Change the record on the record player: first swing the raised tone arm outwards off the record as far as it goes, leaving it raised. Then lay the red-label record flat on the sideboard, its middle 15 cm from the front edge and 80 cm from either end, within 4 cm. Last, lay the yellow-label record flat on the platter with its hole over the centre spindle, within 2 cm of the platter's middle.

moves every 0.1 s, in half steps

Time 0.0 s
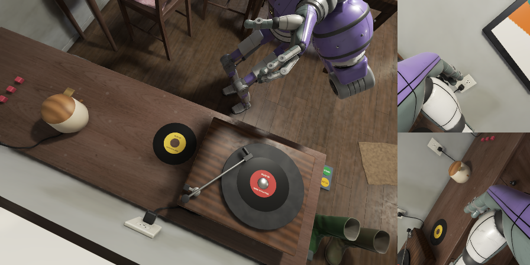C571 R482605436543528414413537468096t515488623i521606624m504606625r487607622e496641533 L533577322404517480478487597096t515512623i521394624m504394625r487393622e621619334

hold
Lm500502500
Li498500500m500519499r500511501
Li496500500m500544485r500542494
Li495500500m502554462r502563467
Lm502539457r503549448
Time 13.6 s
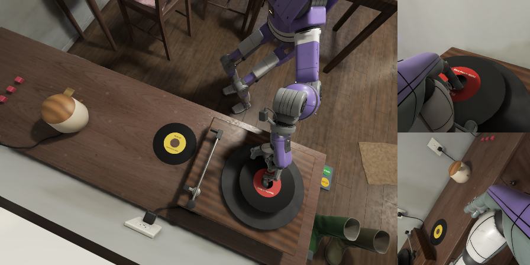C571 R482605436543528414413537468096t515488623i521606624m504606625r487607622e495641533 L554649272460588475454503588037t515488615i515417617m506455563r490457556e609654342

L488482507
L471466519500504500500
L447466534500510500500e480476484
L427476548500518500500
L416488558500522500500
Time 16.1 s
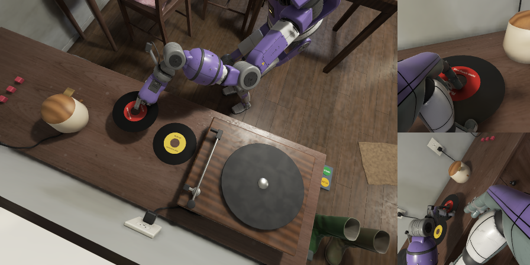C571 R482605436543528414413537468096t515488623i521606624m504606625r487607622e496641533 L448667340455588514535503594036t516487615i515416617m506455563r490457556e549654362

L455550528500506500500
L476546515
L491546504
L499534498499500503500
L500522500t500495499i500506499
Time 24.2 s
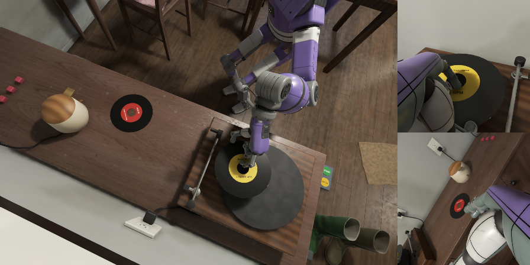C571 R482605436543528414413537468096t515488623i521606624m504606625r487607622e496641533 L537644281456588483466501594038t515489613i515417614m506455562r490457555e602649339

L583506449500480500500
L579510451500480500500
L559526464499486498500
L534540479499490498500e523516512
L514544492
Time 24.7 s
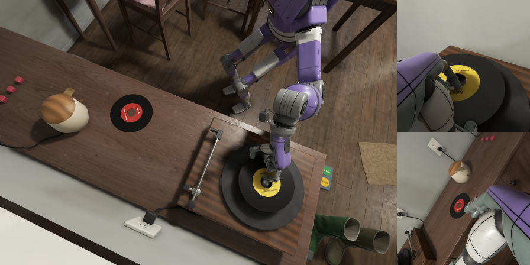C571 R482605436543528414413537468096t515488623i521606624m504606625r487607622e496641533 L553650271458588477454501589038t515489613i515417614m506455562r490457555e610652341

L504540498
L500530500
L500520500
L500516500
L498514501
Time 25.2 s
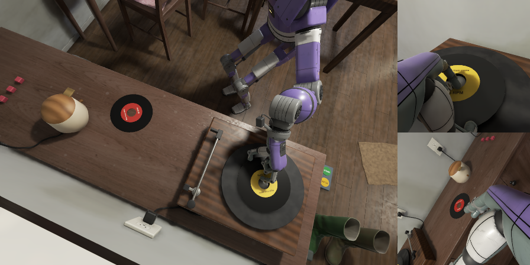C571 R482605436543528414413537468096t515488623i521606624m504606625r487607622e496641533 L554657271459588477453501588038t515489613i515417614m506455562r490457555e612656344

L498508501
L501504502
hold
hold
Lt500493499i501507499
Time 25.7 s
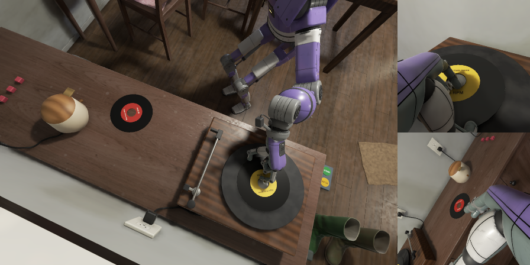C571 R482605436543528414413537468096t515488623i521606624m504606625r487607622e496641533 L554658271459588477453501588038t515489613i515417614m506455562r490457555e612657345

Lt500498500i500502500
L500500500t500501501i500499501
Lt500501502i500498502
Lt500502503i500497504
Lt500503504i500496505
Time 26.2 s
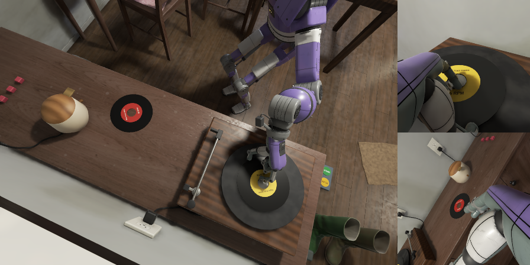C571 R482605436543528414413537468096t515488623i521606624m504606625r487607622e496641533 L554657272459588477453502588040t515491616i515417617m506455562r490457555e612657345

L499502498t500502504i500495505
Li500494504
Li500493503
Lt500500501i500492502
Lt500501501i499490501
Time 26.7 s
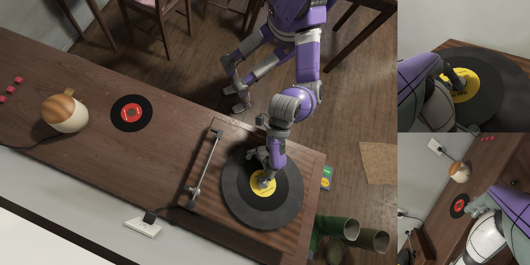C571 R482605437543528414413537468096t515488623i521606624m504606625r487607622e496641533 L553657272459588476453502588041t515492620i516418622m506455562r490457555e612657344

L503506497i499489500
L503502497i498489500
L503484497t499500500i498488499
L504460498t500502502i498484502m500500502r500501502
L504442505500502500500t500508504i498482501m500501506r500501505
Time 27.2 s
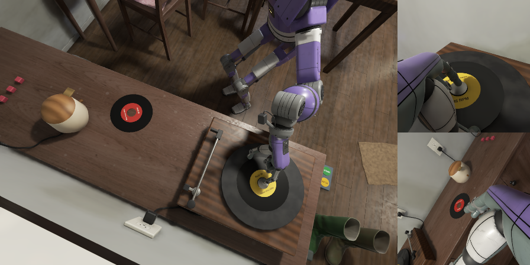C571 R482605436543528414413537468096t515488623i521606624m504606625r487607622e496641533 L554653271459588477453501588049t515494621i515405622m506455563r490457556e611654343

L504432514497504499500t500511503i500492502m500502507r500503506
L509424531492510497500t502508502i500500502m500501507r500502506
L514420548490514496500t500505501i501504502m500500505r500501505
L520420557489516494500m500499504r500500504
L519424555487516495500
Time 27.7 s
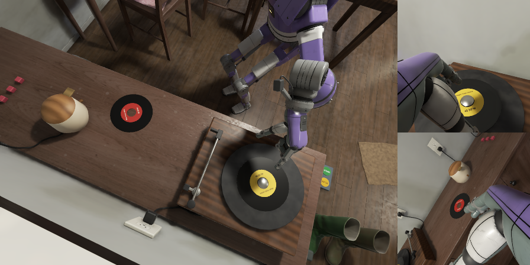C571 R482605436543528414413537468096t515488623i521606624m504606625r487607622e496641533 L557630282459587474464511593063t515506625i515400626m506456573r490460565e613648340

L514442542490514496500i500501500
L510460528494510496500
L504480516
hold
hold
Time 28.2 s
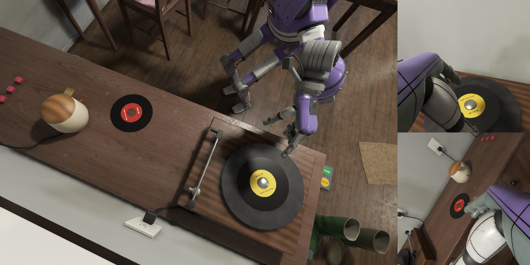C571 R482605436543528414413537468096t515488623i521606624m504606625r487607622e496641533 L559623288460587472469515594063t515506625i515401625m506456574r490460566e614645339

hold
hold
hold
hold
hold
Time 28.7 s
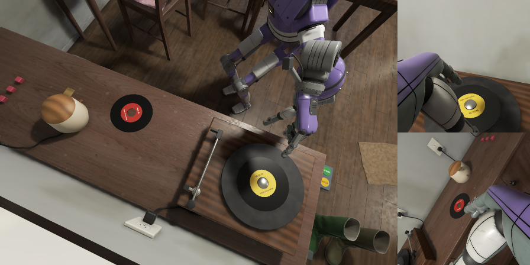C571 R482605436543528414413537468096t515488623i521606624m504606625r487607622e496641533 L559623288460587473469515594063t515506625i515401625m506456574r490460566e614645339

hold
hold
hold
hold
hold
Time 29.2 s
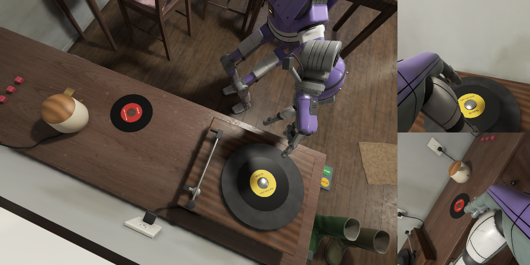C571 R482605436543528414413537468096t515488623i521606624m504606625r487607622e496641533 L559623288460587473469515594063t515506625i515401625m506456574r490460566e614645339

done
